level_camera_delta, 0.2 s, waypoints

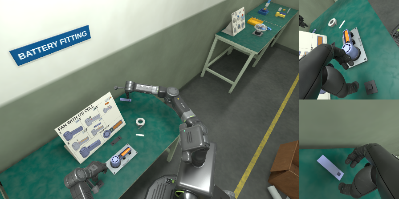R -102 1079 1004, 0 100 -1, -12 1 99, 44, tips 15 17 125, 23 76 125, 6 76 125, -10 40 66, -21 39 60. L -199 1038 338, 0 100 0, -54 0 -84, 37, tips 15 -21 125, 24 -73 126, 6 -73 125, -10 -40 66, -22 -39 60. Base. Camera 1177, 6 74 67, 100 -8 0

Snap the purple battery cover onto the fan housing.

R481519523502520500499t500500500m500500500r500500499l500500500 L500500500500500500499t500500500i500500500r500500500l500500500 B500500500
